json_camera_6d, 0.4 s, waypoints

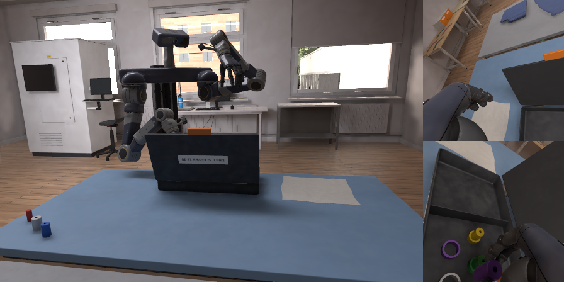R -126 90 1336, 2 98 21, 74 13 -66, 20, tips 15 28 124, 23 63 126, 6 63 125, -10 42 56, -22 42 51. L 73 -248 1255, 3 98 21, -41 -18 89, 96, tips 15 12 123, 21 -106 124, 4 -106 125, -13 -107 122, -28 -104 102. Base. Camera 470, -3 -98 -21
{"right": {"position": [-0.126, 0.090, 1.336], "rotation": [0.670, -0.168, 0.724, 0.743, 0.129, -0.657], "gripper": 0.020, "thumb": [0.015, 0.028, 0.124], "index": [0.023, 0.063, 0.126], "middle": [0.006, 0.063, 0.125], "ring": [-0.010, 0.042, 0.056], "little": [-0.022, 0.042, 0.051]}, "left": {"position": [0.073, -0.248, 1.255], "rotation": [-0.910, 0.114, -0.398, -0.413, -0.183, 0.892], "gripper": 0.096, "thumb": [0.015, 0.012, 0.123], "index": [0.021, -0.106, 0.124], "middle": [0.004, -0.106, 0.125], "ring": [-0.013, -0.107, 0.122], "little": [-0.028, -0.104, 0.102]}, "base": [0.000, 0.000, 0.000]}

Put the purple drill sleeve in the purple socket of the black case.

{"right": {"position": [-0.066, 0.097, 1.359], "rotation": [0.750, -0.161, 0.642, 0.661, 0.138, -0.738], "gripper": 0.006, "thumb": [0.016, 0.044, 0.120], "index": [0.023, 0.055, 0.123], "middle": [0.005, 0.055, 0.122], "ring": [-0.011, 0.042, 0.057], "little": [-0.021, 0.041, 0.051]}, "left": {"position": [0.074, -0.247, 1.255], "rotation": [-0.910, 0.114, -0.398, -0.413, -0.182, 0.892], "gripper": 0.096, "thumb": [0.015, 0.012, 0.123], "index": [0.021, -0.106, 0.124], "middle": [0.004, -0.106, 0.125], "ring": [-0.013, -0.107, 0.122], "little": [-0.028, -0.104, 0.102]}, "base": [0.000, 0.000, 0.000]}
